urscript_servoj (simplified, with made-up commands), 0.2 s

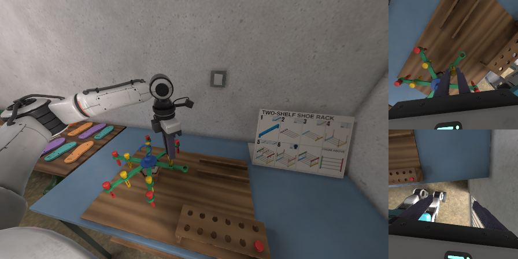R joints 125 73 -89 122 -61 113 -125, 310 -320 320, 0 0 -100, 0 -100 0, 128. L joints 94 58 -83 106 95 -100 17, 441 288 193, 0 0 -100, -51 -86 0, 20. Torso joints 362. Base. Camera 150 40 551, 75 37 -55, 44 -90 0
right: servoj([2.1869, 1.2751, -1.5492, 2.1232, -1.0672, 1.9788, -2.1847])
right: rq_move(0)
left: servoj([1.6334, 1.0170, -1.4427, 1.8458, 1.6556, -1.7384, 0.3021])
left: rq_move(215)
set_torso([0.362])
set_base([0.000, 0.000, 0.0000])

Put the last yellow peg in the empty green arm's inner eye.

left: servoj([1.6058, 1.0292, -1.4994, 1.8640, 1.6195, -1.6639, 0.3024])
left: rq_move(255)
set_base([0.000, 0.000, -0.0001])
